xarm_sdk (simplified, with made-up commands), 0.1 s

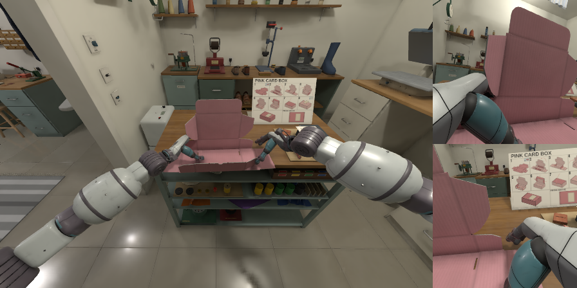R 765 -210 869, 12 55 -83, 96 -26 -3, 119, tips 21 -21 148, 30 133 152, 6 137 151. L 794 84 855, 31 -73 -61, -91 -4 -41, 83, tips 30 -8 151, 30 -110 155, 6 -112 154. Base. Head 0 40. Camera 231 1 1362, 77 0 -64, 0 -100 0
right.set_servo_cartesian([765.2, -210.0, 869.2, -177.7, -34.3, 73.5])
right.set_gripper_position(850)
right.move_thumb(21.4, -20.9, 148.1)
right.move_index(29.7, 132.6, 152.4)
right.move_middle(5.9, 136.8, 150.9)
left.set_servo_cartesian([794.4, 83.9, 855.1, -146.0, -42.1, -112.0])
left.set_gripper_position(590)
left.move_thumb(30.2, -8.0, 151.2)
left.move_index(29.7, -110.5, 154.6)
left.move_middle(6.0, -111.6, 154.5)
base.move(0.0, 0.0, 0.0)
head.move(0.0, 40.1)

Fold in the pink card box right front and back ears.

right.set_servo_cartesian([789.0, -196.7, 865.8, -177.7, -34.3, 77.9])
right.set_gripper_position(849)
right.move_thumb(21.5, -18.3, 149.1)
right.move_index(29.7, 134.6, 150.4)
right.move_middle(5.9, 134.8, 151.9)
left.set_servo_cartesian([794.6, 81.7, 840.7, -145.2, -40.5, -112.5])
left.set_gripper_position(691)
left.move_thumb(15.4, 6.9, 148.4)
left.move_index(29.7, -109.4, 154.8)
left.move_middle(6.0, -111.6, 154.4)
base.move(0.1, -0.2, 0.0)
